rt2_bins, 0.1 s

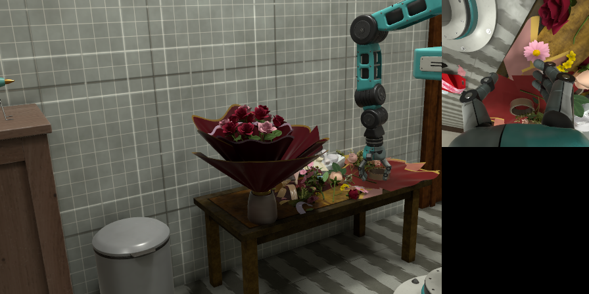R 360 68 66, 1 -7 -100, 82 57 -3, 55, tips 0 -35 121, 19 34 123, 0 35 123, -19 35 123. Camera -714 1235 604, 86 -43 -25, -46 -89 -6

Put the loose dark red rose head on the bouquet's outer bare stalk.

0 129 139 131 150 137 125 121 128 128 128 128 128 128 128 128 128 128 128 128
